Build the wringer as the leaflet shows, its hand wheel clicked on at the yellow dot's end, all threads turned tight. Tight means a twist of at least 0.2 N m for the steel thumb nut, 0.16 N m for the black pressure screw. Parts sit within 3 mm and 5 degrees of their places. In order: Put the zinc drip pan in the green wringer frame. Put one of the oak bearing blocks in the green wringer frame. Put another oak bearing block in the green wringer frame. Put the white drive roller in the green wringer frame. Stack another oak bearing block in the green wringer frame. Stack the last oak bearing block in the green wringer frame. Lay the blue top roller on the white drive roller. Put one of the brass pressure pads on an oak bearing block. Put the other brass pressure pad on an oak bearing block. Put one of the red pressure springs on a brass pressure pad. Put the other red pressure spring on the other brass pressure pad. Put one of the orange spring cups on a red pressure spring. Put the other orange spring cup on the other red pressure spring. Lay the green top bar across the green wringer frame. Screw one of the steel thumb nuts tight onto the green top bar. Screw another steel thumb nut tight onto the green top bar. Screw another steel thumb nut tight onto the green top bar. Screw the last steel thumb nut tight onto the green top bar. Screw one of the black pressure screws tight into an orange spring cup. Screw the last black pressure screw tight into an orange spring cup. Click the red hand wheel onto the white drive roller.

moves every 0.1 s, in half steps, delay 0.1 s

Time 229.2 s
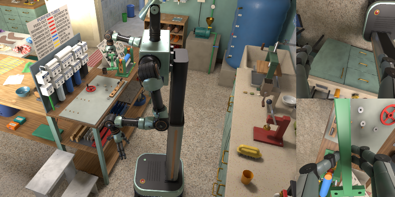C539 R417758714500600499401500487016t500483645i512516646m488516646e494712696 L462806497535592481513516598126t500575645i512426647m488426647e520743500

B521484480
B532476470
B540469462
B545464456
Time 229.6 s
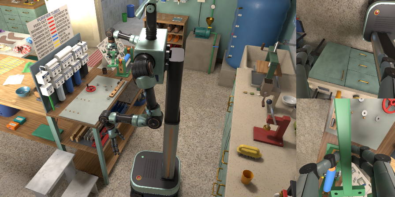C539 R419757728500600500400500494016t500483645i512516646m488516646e493712704 L448806509533592479519515597126t500575645i512426647m488426647e509744507

B548461453
B546464455
B541468460
B533474468
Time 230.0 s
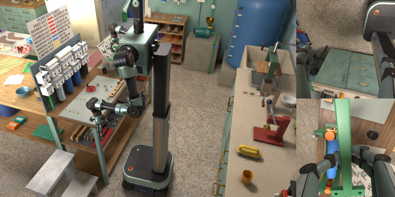C539 R421759761500600499400501507016t500483645i512516646m488516646e493712725 L420806540531592474532516593126t500575645i512426647m488426647e482744527

B523482477
B512491487
hold
hold
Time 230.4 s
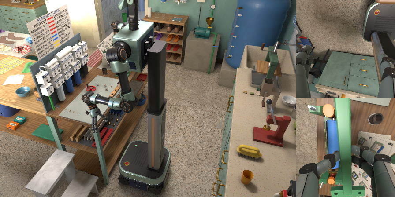C539 R425759775500600498401500513016t500483645i512516646m488516646e495711736 L412805553529592472538516591126t500575645i512426647m488426647e469743539

hold
hold
hold
hold
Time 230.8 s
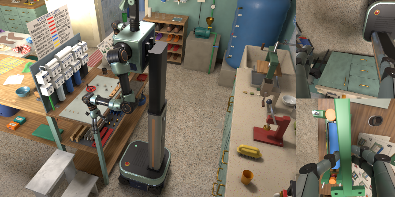C539 R425758772500600499401500513016t500483645i512516646m488516646e494712736 L412806551529592472538516591126t500575645i512426647m488426647e469743539

hold
hold
hold
R506490494t500522490i500482492 L502500494
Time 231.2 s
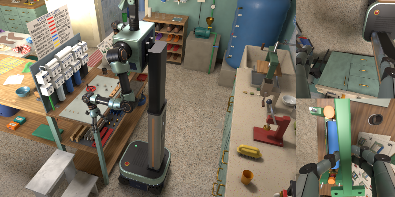C539 R425759773500600499401500513016t500483645i512516646m488516646e494711736 L412805552529592472538516591126t500575645i512426647m488426647e469743539

R518496505500504500500
R535502516500510500500
R553508526500514500500
R559508527502514501500
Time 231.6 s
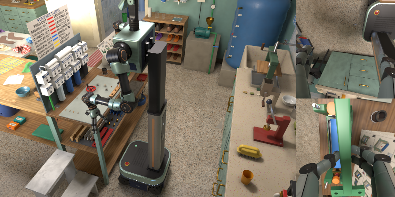C539 R430760776500600499402500518016t500483645i512516646m488516646e498709737 L411806552529592472538516591126t500575645i512426647m488426647e469744539

R549504521502512501500
R532496509500508500500
R513492502
hold
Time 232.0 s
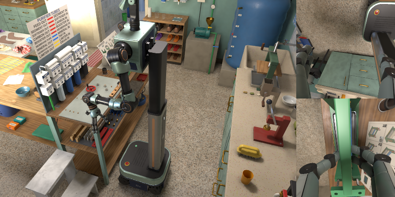C539 R439763781500600499403500525016t500483645i512516646m488516646e507702740 L412805552529592472538516591126t500575645i512426647m488426647e469744539

hold
hold
R506498499
R506502499499498502500
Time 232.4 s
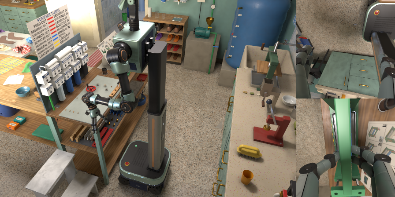C539 R438763781500600499403500525016t500483645i512516646m488516646e507702740 L411806552529592472538516591126t500575645i512426647m488426647e469744539

R504500498
R502492497499500502500
hold
R501490496
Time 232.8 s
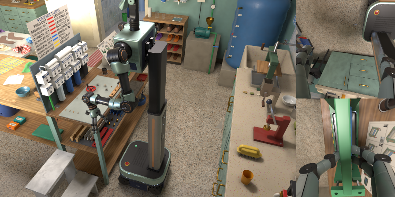C539 R439764781499600498403500525016t500483645i512516646m488516646e507702740 L412806552529592472538516591126t500575645i512426647m488426647e469744539

hold
R502496497
R503500499499500502500
R501504498
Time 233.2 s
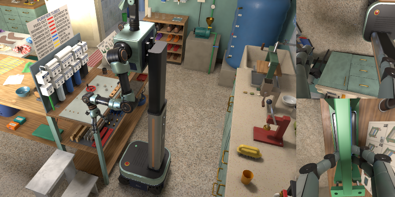C539 R439765781499600498403500525016t500483645i512516646m488516646e507703740 L412806552529592472538516591126t500575645i512426647m488426647e469744539

R502504497
R502510497
R502512497
R502510494
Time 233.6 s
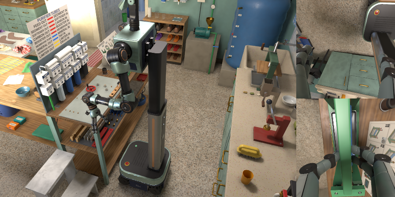C539 R439769782498600497403499525016t500483645i512516646m488516646e506705739 L412806552529592472538516591126t500575645i512426647m488426647e469744539

R501504496
hold
R502492497
hold
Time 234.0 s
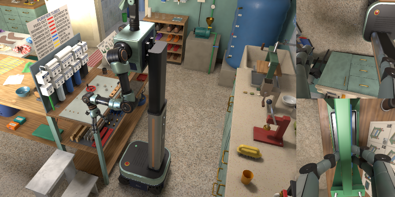C539 R439771782498600497403499525016t500483645i512516646m488516646e505707738 L412806552529592472538516591126t500575645i512426647m488426647e469744539

hold
R502498497t500512496i500491497m500491497
Rt500501500i500499500m500499500
Rt500499500i500502500m500502500
Rt500497500i500503500m500503500
Rt500496499i500503499m500503499
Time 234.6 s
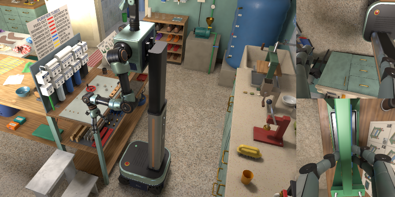C539 R439771782498600498403499525019t500481646i512518647m488518647e505707738 L412806552529592472538516591126t500575645i512426647m488426647e469744539

Rt500492500i500507500m500508500
Rm500507500
hold
hold
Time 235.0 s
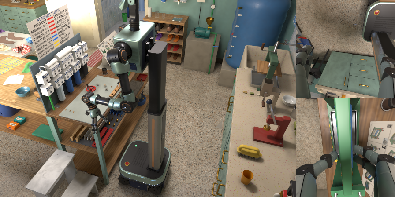C539 R439771782498600497403499525032t500475645i512523646m488524647e505707737 L412806552529592472538516591126t500575645i512426647m488426647e469744539

hold
Ri500501500
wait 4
R499496497
hold
hold
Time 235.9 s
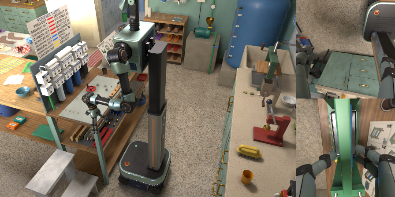C539 R439771782498600497403499525036t500473646i512526647m488526647e505707737 L412806552529592472538516591126t500575645i512426647m488426647e469744539

hold
R502478497
R498460496m500499500
R474452485499500497500
R447458472498502496500
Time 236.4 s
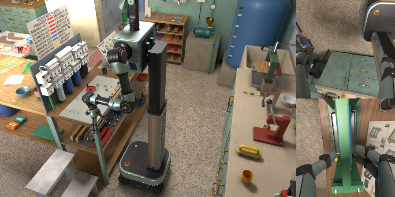C539 R438767782498600498403499525036t500473646i512526647m488526647e505705739 L412806552529592472538516591126t500575645i512426647m488426647e469744539

R423474456498502496500
R414496445
R411512436
R420522432
